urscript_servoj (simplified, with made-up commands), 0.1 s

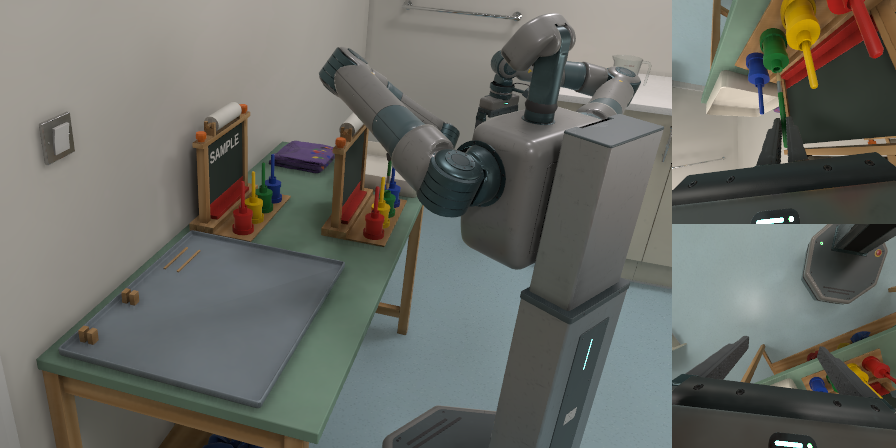R joints 106 75 -92 131 -78 97 -123, 423 -385 992, 1 0 -100, 0 100 0, 128. L joints 108 -6 -117 118 37 -86 126, 594 -146 966, 85 -18 -50, 21 98 0, 10. Torso joints 648. Base. Camera -676 1199 1671, 66 -59 -46, -64 -76 6
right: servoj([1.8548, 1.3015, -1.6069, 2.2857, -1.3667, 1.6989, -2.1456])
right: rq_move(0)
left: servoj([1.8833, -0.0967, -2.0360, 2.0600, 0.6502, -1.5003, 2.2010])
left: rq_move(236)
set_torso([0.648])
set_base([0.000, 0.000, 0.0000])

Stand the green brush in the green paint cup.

left: servoj([1.8657, -0.1084, -2.0472, 2.0546, 0.6345, -1.5188, 2.2163])
left: rq_move(243)
set_base([0.000, 0.000, 0.0001])
